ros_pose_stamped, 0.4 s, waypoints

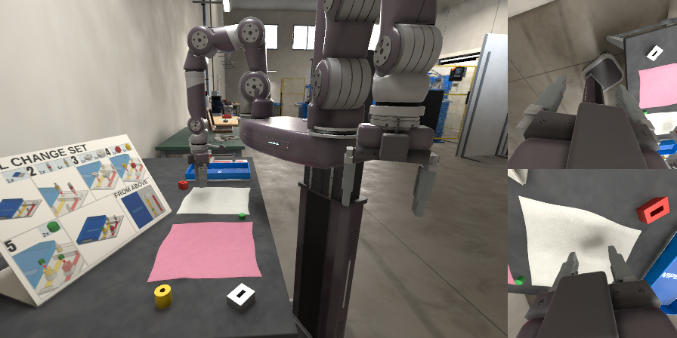R 237 -302 905, 1 0 -100, -7 -100 0, 58. L 140 374 1070, 1 1 -100, 64 -77 0, 94. Base. Camera 501 594 1236, -47 -83 -29, -87 49 1
right_pose: {position: {x: 0.2368, y: -0.3025, z: 0.9045}, orientation: {x: 0.999, y: -0.033, z: 0.003, w: 0.002}}
right_gripper: {position: 0.0583}
left_pose: {position: {x: 0.1403, y: 0.3740, z: 1.0696}, orientation: {x: -0.940, y: -0.340, z: -0.005, w: 0.003}}
left_gripper: {position: 0.0940}
base: {forward: 0.0000, left: 0.0000, turn_left: 0.000}

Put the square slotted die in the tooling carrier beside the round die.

right_pose: {position: {x: 0.2936, y: -0.1562, z: 0.9004}, orientation: {x: 1.000, y: 0.030, z: 0.004, w: 0.001}}
left_pose: {position: {x: 0.1415, y: 0.3739, z: 1.0692}, orientation: {x: -0.940, y: -0.340, z: -0.004, w: 0.003}}
base: {forward: -0.0001, left: 0.0001, turn_left: 0.000}
